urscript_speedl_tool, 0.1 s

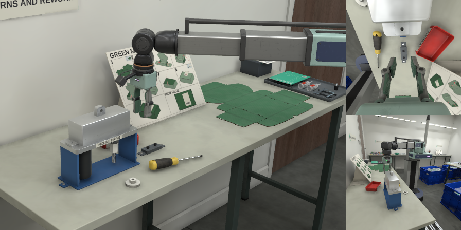R -68 642 1611, 0 100 0, -73 0 68, 36. Camera 1581, 2 38 93, 100 -5 0

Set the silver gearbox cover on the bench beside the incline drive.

speedl(in_tool([0.219, -0.001, -0.183, 0.00, 0.00, 0.00]), a=5)
rq_move(161)
